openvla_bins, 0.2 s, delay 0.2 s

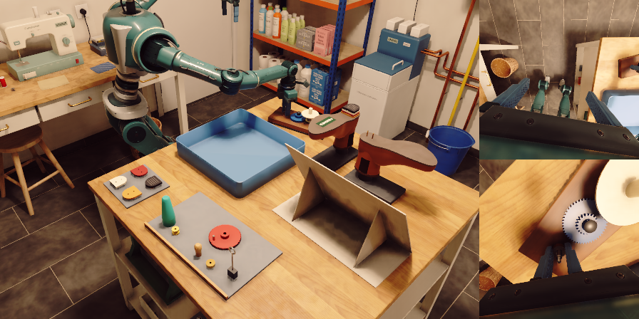R 213 -221 1863, 1 80 60, 35 56 -75, 23. L -46 -691 1949, 0 80 60, 47 53 -71, 110. Base. Camera 985, 0 -80 -60

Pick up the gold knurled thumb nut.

128 127 128 128 128 128 78 128 128 128 128 128 128 255 128 128 128
